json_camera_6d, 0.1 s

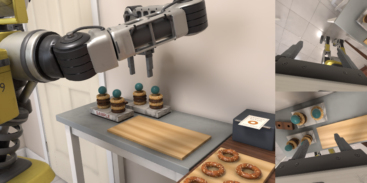R 12 -72 967, 10 94 32, 71 15 -68, 80. L -490 -165 1005, 6 96 28, 92 6 -39, 110. Base. Camera 1233, -6 -96 -28
{"right": {"position": [0.012, -0.072, 0.967], "rotation": [0.693, -0.299, 0.656, 0.713, 0.152, -0.684], "gripper": 0.080}, "left": {"position": [-0.490, -0.165, 1.005], "rotation": [0.387, -0.278, 0.879, 0.920, 0.056, -0.388], "gripper": 0.110}, "base": [0.000, 0.000, 0.000]}

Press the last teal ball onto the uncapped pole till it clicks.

{"right": {"position": [-0.010, -0.069, 0.944], "rotation": [0.697, -0.250, 0.672, 0.713, 0.150, -0.684], "gripper": 0.085}, "left": {"position": [-0.490, -0.165, 1.005], "rotation": [0.387, -0.279, 0.879, 0.920, 0.056, -0.387], "gripper": 0.110}, "base": [0.000, 0.000, 0.000]}
